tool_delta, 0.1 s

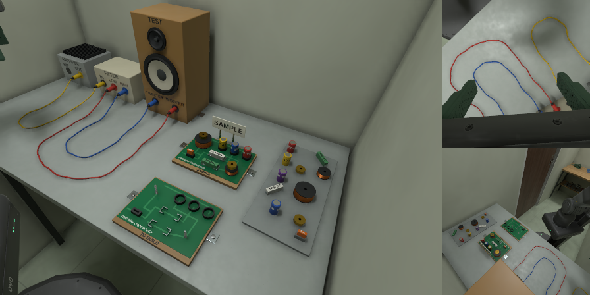R -533 236 613, 0 100 0, -50 1 87, 110. Base. Camera 1310, 3 66 75, 100 -5 0

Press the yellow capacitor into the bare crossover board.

R499498499500500500500 B518475500
